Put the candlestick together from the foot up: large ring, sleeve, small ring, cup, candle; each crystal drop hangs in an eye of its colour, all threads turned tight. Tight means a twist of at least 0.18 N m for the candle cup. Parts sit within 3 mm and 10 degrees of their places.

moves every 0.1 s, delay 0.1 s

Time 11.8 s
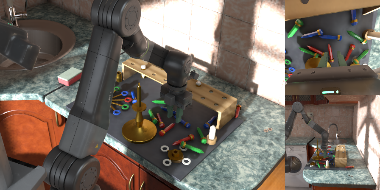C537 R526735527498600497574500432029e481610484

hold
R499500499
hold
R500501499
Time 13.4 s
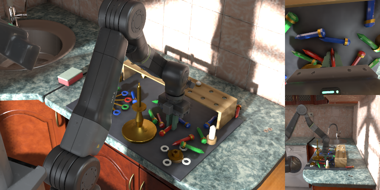C537 R525745527497600496576500434013e484615490

R500487501500495500500
R499477502500487500500
R498479505500472500500
R498488508500458500500
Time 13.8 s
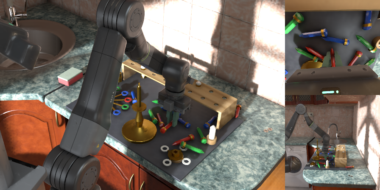C537 R525739528497600496584500446013e482612487

R499497510500451500500
R499503510500452500500
R499509507500461500500
R499512505500473500500
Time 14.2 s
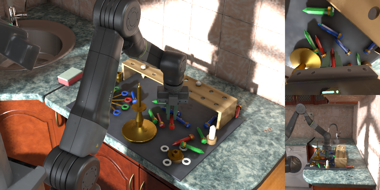C537 R525739533500600495599500513013e481613489

R499508502500486500500
R499502500500495499500
R499499499
hold
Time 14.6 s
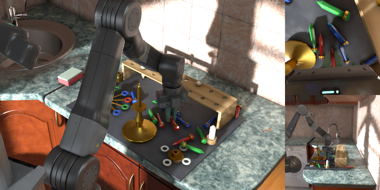C537 R525742534502600495595500531013e481615491

hold
R500502499
R500506499500500501500
R499507498
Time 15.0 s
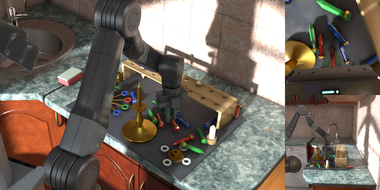C537 R525743534502600495595500531013e482615492

R499506498500499500511
R499504499
hold
hold
